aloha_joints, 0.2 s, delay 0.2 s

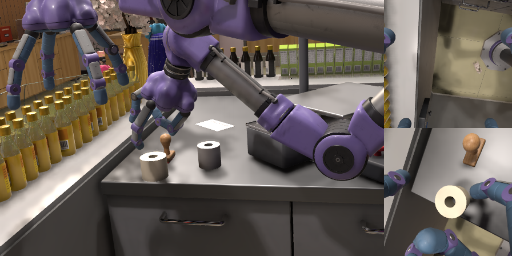R joints 35 2 96 43 -131 -120, 721 -302 113, 44 -12 -89, -86 23 -45, 40, tips 0 -85 179, 57 0 179, 0 -26 113, -57 0 179. L joints 91 -23 20 58 -144 144, 736 -37 293, 0 0 -100, -44 -90 0, 195, tips 0 110 179, 110 0 179, 0 -110 179, -110 0 179. Camera 164 636 451, 42 -86 -29, -91 -42 -8
[1.596, -0.399, 0.342, 1.006, -2.515, 2.516, 1.00, 0.000, 0.110, 0.179, 0.110, 0.000, 0.179, 0.000, -0.110, 0.179, -0.110, 0.000, 0.179, 0.605, 0.034, 1.667, 0.746, -2.285, -2.100, 0.20, 0.000, -0.085, 0.179, 0.057, 0.000, 0.179, 0.000, -0.026, 0.113, -0.057, 0.000, 0.179]

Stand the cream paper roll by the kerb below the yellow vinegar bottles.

[1.598, -0.399, 0.338, 1.003, -2.510, 2.513, 1.00, 0.000, 0.110, 0.179, 0.110, 0.000, 0.179, 0.000, -0.110, 0.179, -0.110, 0.000, 0.179, 0.585, 0.038, 1.627, 0.692, -2.191, -2.154, 0.20, 0.000, -0.085, 0.179, 0.057, 0.000, 0.179, 0.000, -0.025, 0.114, -0.057, 0.000, 0.179]
